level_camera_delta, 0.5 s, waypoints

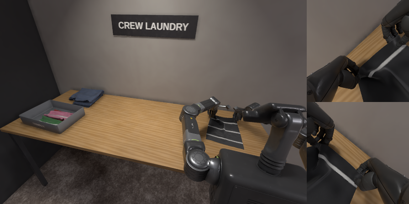R 691 698 927, -5 100 4, 15 -4 99, 1, tips 15 42 123, 21 57 125, 4 58 125, -13 58 122, -28 59 109. L 529 698 979, 7 100 0, -45 4 -89, 0, tips 12 -45 121, 21 -56 125, 3 -60 126, -12 -55 122, -28 -57 109. Base. Camera 733, 1 50 87, 100 -2 0

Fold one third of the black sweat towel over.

R503498499500500498519t500486502i500508500m500508500r500508500l500509500 L497498500501500502521t503517504i500491501m501494499r500489500l500489500
